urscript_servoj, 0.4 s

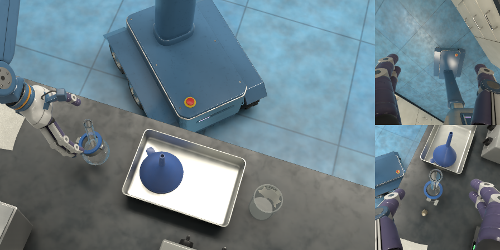R joints 157 72 61 -26 -79 -15, 493 -586 204, 29 50 -81, 92 -38 10, 113, tips 0 -66 146, 12 64 147, -12 64 146. L joints 161 0 82 0 -79 90, 546 225 391, 0 0 -100, 0 -100 0, 126, tips 0 75 145, 12 -74 147, -12 -74 147. Torso joints 756. Camera 1007 -639 1295, -34 24 -91, 46 89 6
servoj([2.7451, 1.2479, 1.0578, -0.4599, -1.3806, -0.2705]) # right
rq_move(25) # right
set_thumb([0.000, -0.066, 0.146]) # right
set_index([0.012, 0.064, 0.147]) # right
set_middle([-0.012, 0.064, 0.146]) # right
servoj([2.8140, 0.0010, 1.4257, 0.0000, -1.3734, 1.5705]) # left
rq_move(0) # left
set_thumb([0.000, 0.075, 0.145]) # left
set_index([0.012, -0.074, 0.147]) # left
set_middle([-0.012, -0.074, 0.147]) # left
set_torso([0.756])

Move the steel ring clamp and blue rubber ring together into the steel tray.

servoj([2.5653, 1.3312, 0.9676, -0.2459, -1.3443, -0.3783]) # right
rq_move(26) # right
set_index([0.012, 0.064, 0.146]) # right
set_middle([-0.012, 0.065, 0.146]) # right
servoj([2.8153, 0.0011, 1.4277, -0.0008, -1.3713, 1.5705]) # left
